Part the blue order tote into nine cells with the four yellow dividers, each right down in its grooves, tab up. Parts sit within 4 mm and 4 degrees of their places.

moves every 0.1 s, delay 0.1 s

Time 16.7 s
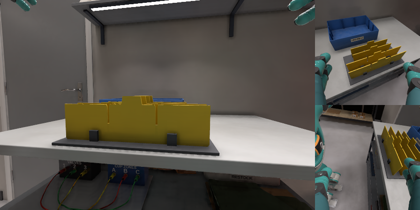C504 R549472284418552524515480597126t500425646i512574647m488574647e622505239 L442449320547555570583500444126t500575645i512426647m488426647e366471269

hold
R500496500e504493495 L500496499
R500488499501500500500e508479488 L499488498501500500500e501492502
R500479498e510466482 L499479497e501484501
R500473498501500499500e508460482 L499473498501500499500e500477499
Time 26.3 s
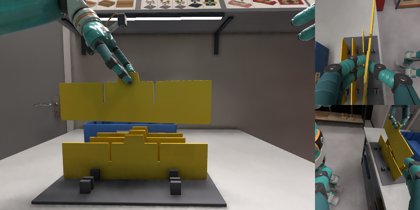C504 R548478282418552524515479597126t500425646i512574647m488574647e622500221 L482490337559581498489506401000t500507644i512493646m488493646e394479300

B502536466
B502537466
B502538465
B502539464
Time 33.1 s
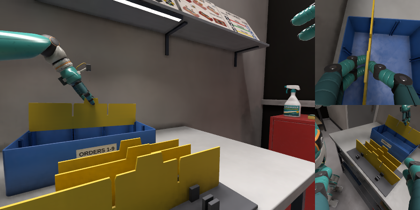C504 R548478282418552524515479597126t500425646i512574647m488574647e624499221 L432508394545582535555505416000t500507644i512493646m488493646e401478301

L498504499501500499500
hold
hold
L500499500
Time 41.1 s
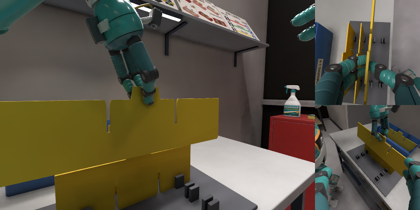C504 R548478282418552524515479597126t500425646i512574647m488574647e624500221 L493497314531591527552508415000t500509644i512494645m488494646e404474303

L466499540500500501500
L466499540500500501500
L467499539500500501500
L467500539
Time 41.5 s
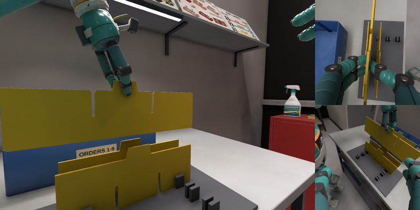C504 R548478282418552524515479597126t500425646i512574647m488574647e624500221 L479497331531592526552507415000t500508644i512494645m488494646e394475297

L467499539500500501500
L467499539
L467499539500499501500
L467499539500499501500
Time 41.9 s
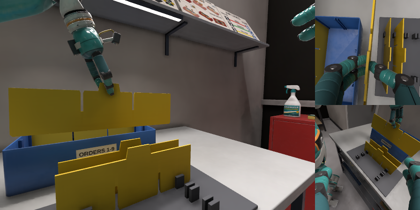C504 R548478282418552524515479597126t500425646i512574647m488574647e624500221 L464496348530592525552507415000t500508644i512494645m488494646e391474294

L467499539
L468499538500500501500e504495503
L471500535500500502500
L475502530
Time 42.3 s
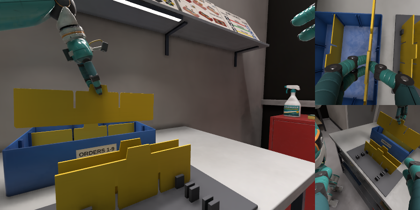C504 R548478282418552524515480597126t500425646i512574647m488574647e624499222 L450496365529593524552506415000t500508644i512494645m488494646e393473296

L483507520
L491511510
L497508504
hold
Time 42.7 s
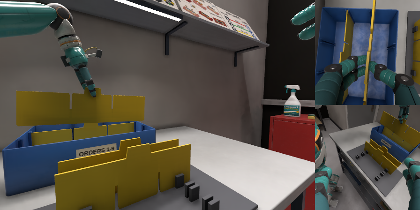C504 R548478282418552524515479597126t500425646i512574647m488574647e624499222 L444499372528593524552507415000t500508644i512494645m488494646e394473297

Lt500474484m500521488
hold
hold
L499501501501499501500
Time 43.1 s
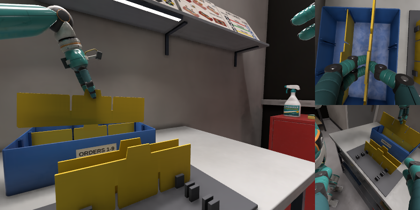C504 R548478282418552524515479597126t500425646i512574647m488574647e624499222 L444500372528593525552507415000t500509644i512494645m488494646e394474297

L499502502502498501500
L499503502
L500505501
L500507500
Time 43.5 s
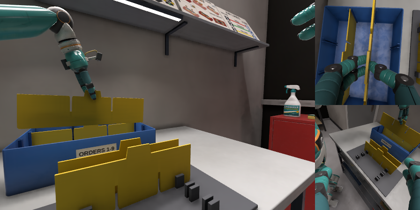C504 R548478282418552524515479597126t500425646i512574647m488574647e624499222 L443501373526593527553509416000t500509644i512494645m488494646e393474296

L500508500
L500509500
L501509500500500501500
L503506501
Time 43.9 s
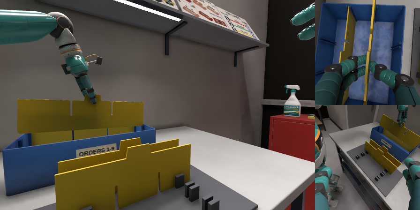C504 R548478282418552524515479597126t500425646i512574647m488574647e624499222 L443505373526593527553509416000t500509644i512494645m488494646e393476296

L504503502500500500500
L502503501500500499500
L499504500501500498500
L498505499501500497500
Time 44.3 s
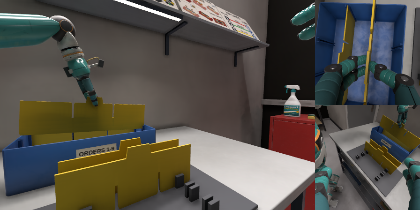C504 R548478282418552524515479597126t500425646i512574647m488574647e624499222 L444507373527592527553509416000t500509644i512494645m488494646e393477296

L498505499501500497500
L498506499
L498507499501500499500
L499505499
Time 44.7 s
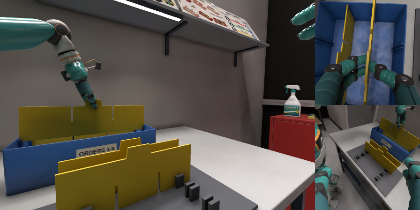C504 R548478282418552524515479597126t500425646i512574647m488574647e624499222 L443510373530591528554509416000t500509644i512494645m488494646e390479294

hold
hold
L500509500
L499519500
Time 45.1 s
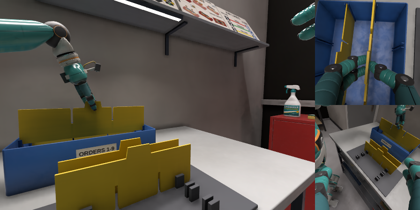C504 R548478282418552524515479597126t500425646i512574647m488574647e624499222 L443511373530591529554509416000t500509644i512494645m488494646e390480294

L499527500
L500529500
L500532499
L499531499501500499500
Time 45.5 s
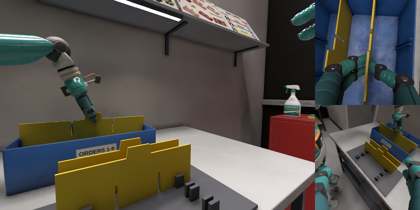C504 R548478282418552524515479597126t500425646i512574647m488574647e624499222 L443524373530591529554509416000t500509644i512494645m488494646e388485292

L499526500
L499519500
L500510500e499500499
hold
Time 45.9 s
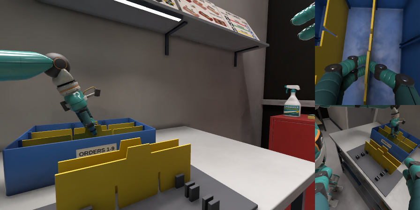C504 R548478282418552524515479597126t500425646i512574647m488574647e624499222 L443532373531590529554509416000t500508644i512494645m488494646e387489291

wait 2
Lt500480489i500516492m500517491
L500501500t500493497i500506498m500506498
Lt500501500i500499500m500499500
L500500500t500502500i500498500m500498500
L500499500t500503500i500497500m500497500
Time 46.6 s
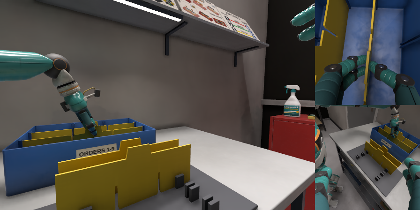C504 R548478282418552524515479597126t500425646i512574647m488574647e624500222 L443532373531590530554509416001t500510644i512492646m488492646e387488291

L500496500t500504500i500496500m500496500
L500488500t500514500i500486500m500486500
L501479499t500512501i500486501m500486501
L504470496t500509501i500489501
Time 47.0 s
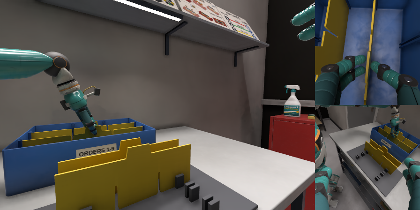C504 R548478282418552524515479597126t500425646i512574647m488574647e624499221 L443529373531590529554509416019t500520644i512484646m488484646e387486291

L508465492i500494500m500494500
L518471481500501499500i500497500
L528480471500501498500t500501500
L534488465501501498500
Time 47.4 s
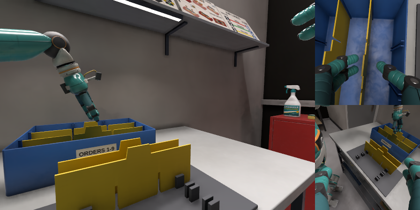C504 R548478282418552524515479597126t500425646i512574647m488574647e624499221 L447517368531590530554509416032t500525645i512476646m488476646e387482291

L536492464501500497500
L536497464500500497500
L536500465500501497500
L536504464501501498500
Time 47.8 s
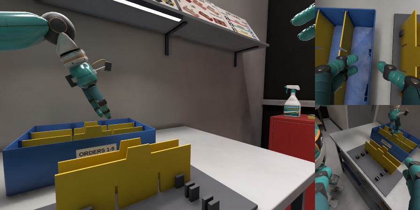C504 R548478282418552524515479597126t500425646i512574647m488574647e624499222 L464513351535589531554508416033t500526645i512475647m488475646e386482290

L535507465501501498500e506504505
L532508468500501497500
L527508473
L520507479500500499500
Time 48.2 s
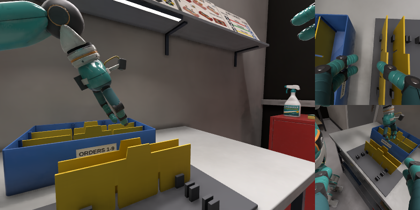C504 R548478282418552524515480597126t500425646i512574647m488574647e624499222 L479515337538587531553507416033t500526645i512475647m488475646e389484293

L514505485500500499500
L508502493
L503501498
hold
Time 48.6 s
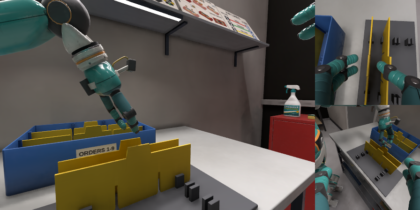C504 R548478282418552524515479597126t500425646i512574647m488574647e624499222 L484517332539586532553507416033t500526645i512475647m488475646e391486294

hold
L500506500t500496500i500504500m500504500
L500513500i500505500
L500520500t500496500i500505500m500504500
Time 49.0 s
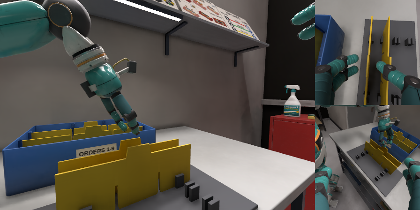C504 R548478282418552524515479597126t500425646i512574647m488574647e624499222 L484520331539587531553507416028t500523645i512478647m488478646e391487294

L499523501501501500500t500496500i500505500m500504500
L500522500t500496500i500505500m500504500
L500518500t500496500i500505500m500504500
L500512500t500496500i500505500m500504500
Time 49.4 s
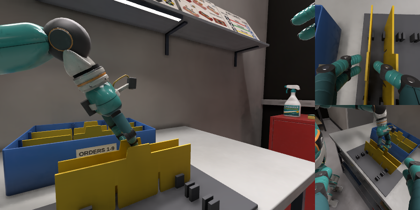C504 R548478282418552524515479597126t500425646i512574647m488574647e624499222 L484529332539586532552507415018t500518645i512484647m488482646e390492292

L500507500t500496500i500505500m500504500
Lt500496500i500505500m500504500
Lt500496500i500505500m500504500
Lt500496500i500505500m500504500
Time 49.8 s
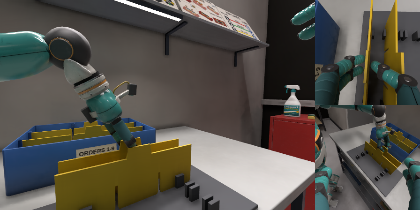C504 R548478282418552524515479597126t500425646i512574647m488574647e624499222 L484531332539586532552507415008t500513645i512490647m488487646e390493292

Lt500496500i500505500m500504500
Lt500496500i500505500m500505500
Lt500501500i500501499m500505500
Lt500501500i500500499m500505500
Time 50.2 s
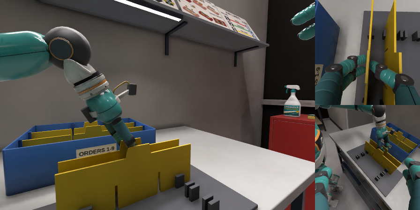C504 R548478282418552524515479597126t500425646i512574647m488574647e624499222 L484530332539586532552507415002t500511646i512492647m488492647e390493292

Lt500494498i500506498m500503499
Lt500481492i500515494m500510495
Lt500472484i500522489m500518490
Lt500471481i500525486m500521487
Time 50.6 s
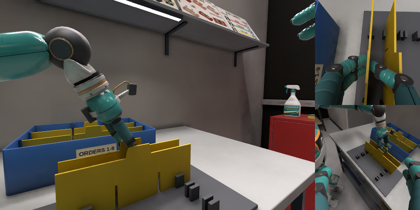C504 R548478282418552524515479597126t500425646i512574647m488574647e624499222 L484531332539586532552507415000t500509645i512494647m488493646e390493292

L500498500m500522488
L500490500t500472482
L500480500i500526486
L500468500
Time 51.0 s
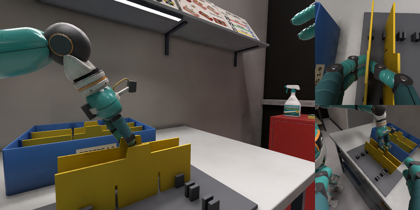C504 R548478282418552524515479597126t500425646i512574647m488574647e624499222 L484526332539586532553507415000t500508645i512494647m488494646e390491293

L500459499
L500452499
L499451500499499500500e506474506
L497455505499495500500
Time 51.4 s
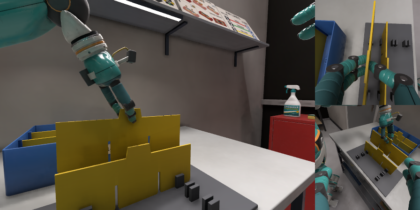C504 R548478282418552524515479597126t500425646i512574647m488574647e624499221 L484507332539586532553507415000t500508645i512494647m488494646e392481295

L495463511500492500500
L492480517500487500500
L489492522499483499500
L488499523499482500500
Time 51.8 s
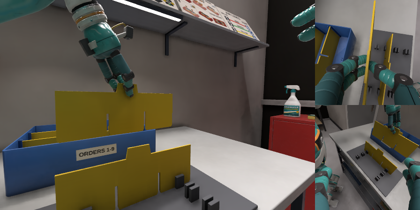C504 R548478282418552524515480597126t500425646i512574647m488574647e624500221 L480497339533587537567506426000t500508645i512494647m488494646e394476297

L487499523500482500500
L487499524500482500500
L488499524499482500500
L488499524499482500500
